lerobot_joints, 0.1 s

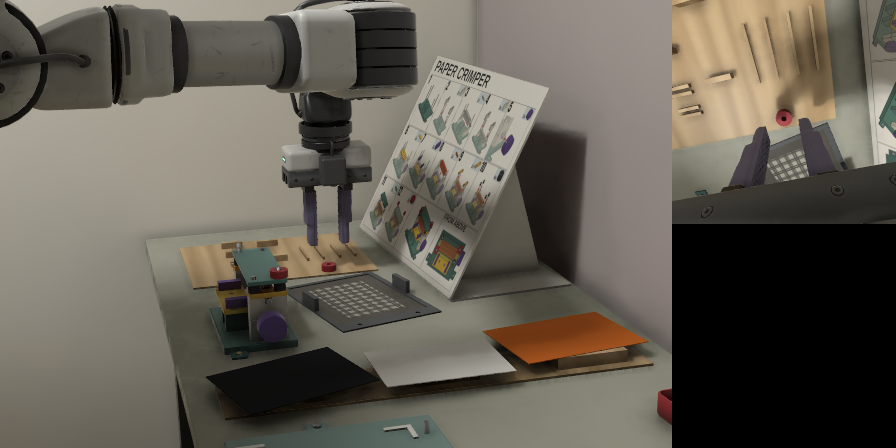R joints -12 87 -99 84 -91 80 0, 575 469 776, -1 0 -100, 99 12 -1, 32. Torso joints 602. Base. Camera 429 -958 1191, 10 96 -27, 99 -12 -3
{"j1.pos": -12.5, "j2.pos": 87.4, "j3.pos": -99.4, "j4.pos": 84.0, "j5.pos": -91.2, "j6.pos": 80.1, "j7.pos": -0.3, "grip.pos": 29, "t1.pos": 602.1, "forward.pos": 0.0, "left.pos": 0.0, "turn_left.pos": 0.0}

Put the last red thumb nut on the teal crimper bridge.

{"j1.pos": -12.5, "j2.pos": 87.1, "j3.pos": -99.7, "j4.pos": 83.9, "j5.pos": -91.6, "j6.pos": 79.6, "j7.pos": -0.2, "grip.pos": 29, "t1.pos": 602.1, "forward.pos": 0.0, "left.pos": 0.0, "turn_left.pos": 0.0}
